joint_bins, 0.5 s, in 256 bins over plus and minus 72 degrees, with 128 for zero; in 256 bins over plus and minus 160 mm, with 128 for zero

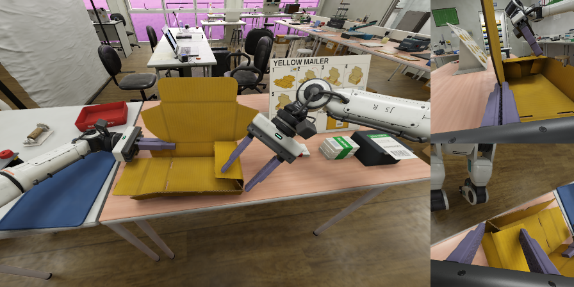R joints 89 45 -91 102 -55 70 -108, 390 -59 883, -28 58 -77, 44 79 43, 70. L joints 56 47 -70 63 -19 74 -103, 532 149 864, 3 -100 -9, -100 -3 2, 2. Torso joints 267. Base. Head 0 44. Camera 152 0 1240, 72 0 -70, 0 -100 0

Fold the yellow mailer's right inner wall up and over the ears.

128 131 129 128 133 129 125 197 127 128 128 131 128 126 129 0 127 128 128 128 128 128
